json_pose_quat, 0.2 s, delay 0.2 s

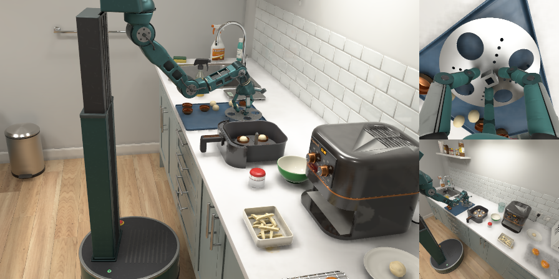R 579 211 49, 0 0 -100, -75 -66 0, 39, tips 0 -28 152, 24 14 152, -25 14 153. Base. Camera 255 -1823 878, 7 90 -44, 100 -5 5
{"arm": {"position": [0.579, 0.211, 0.049], "rotation": [0.001, -0.911, 0.413, 0.002], "gripper": 0.039, "thumb": [0.000, -0.028, 0.152], "index": [0.024, 0.014, 0.152], "middle": [-0.025, 0.014, 0.153]}, "base": [0.000, 0.000, 0.000]}

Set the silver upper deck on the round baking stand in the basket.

{"arm": {"gripper": 0.024, "thumb": [0.000, -0.019, 0.151], "index": [0.015, 0.009, 0.151], "middle": [-0.015, 0.009, 0.151]}}
